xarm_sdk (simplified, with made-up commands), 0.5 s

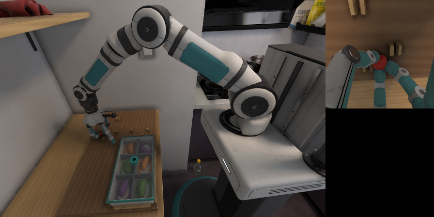R 650 -225 48, 1 1 -100, 87 49 2, 14, tips 0 -14 145, 108 -35 134, 9 13 146, -9 13 146, -106 -35 135. Base. Camera 366 363 598, -7 -81 -59, -99 11 -3
arm.set_servo_cartesian([650.2, -225.1, 47.6, 179.0, -0.2, 119.2])
arm.set_gripper_position(76)
arm.move_thumb(0.0, -14.4, 145.3)
arm.move_index(107.6, -34.7, 133.7)
arm.move_middle(9.1, 12.5, 146.1)
arm.move_ring(-8.8, 12.6, 146.4)
arm.move_little(-105.9, -34.6, 135.4)
base.move(0.0, 0.0, 0.0)

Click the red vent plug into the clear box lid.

arm.set_servo_cartesian([646.2, -220.9, 76.1, 179.0, -0.2, 119.2])
arm.set_gripper_position(150)
arm.move_thumb(0.0, 22.3, 111.6)
arm.move_index(96.6, -31.1, 141.8)
arm.move_middle(-12.2, -16.9, 116.1)
arm.move_ring(13.4, -18.0, 115.1)
arm.move_little(-100.4, -32.2, 140.2)
